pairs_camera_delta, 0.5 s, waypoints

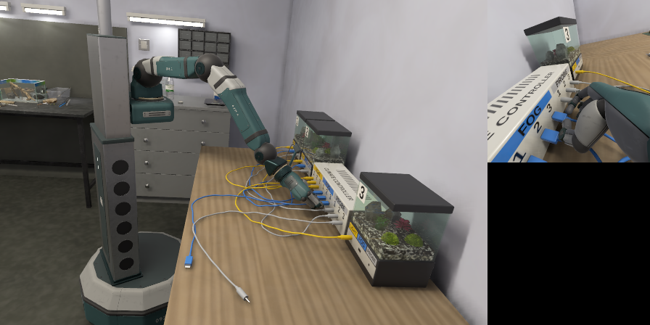R 241 132 1008, 74 58 34, 6 44 -89, 3, tips 16 33 107, 21 58 109, 6 44 66. Base. Camera 491, 8 -93 -35

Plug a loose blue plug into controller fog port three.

position x=+7 y=+3 z=+1 rotation rx=+0.0 ry=-0.1 rz=+0.2 grip=-3 thumb thumb_x=+3 thumb_y=+12 thumb_z=-7 index index_x=+1 index_y=-12 index_z=-7 middle middle_x=+0 middle_y=+1 middle_z=-3 | base forward=+0 left=+0 turn_left=+0.0
